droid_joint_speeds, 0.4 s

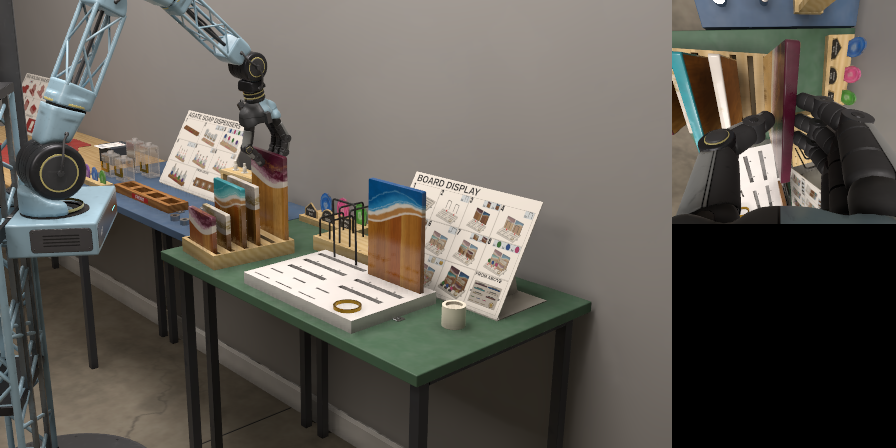R joints -28 20 9 110 -1 36 10, 590 392 274, 18 18 -97, 87 43 24, 24, tips 0 -25 176, 30 23 178, 0 22 178, -30 22 178. Torso joints 526. Base. Camera 505 -2070 812, 11 95 -29, 99 -12 0

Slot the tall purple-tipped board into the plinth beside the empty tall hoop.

[0.01, 0.01, 0.00, 0.00, 0.00, -0.01, -0.01, 0.92, 0.000, 0.016, 0.000, 0.000, -0.016, 0.000, 0.000, -0.016, 0.000, 0.000, -0.017, 0.000, 0.000, 0.000, 0.000, 0.000]
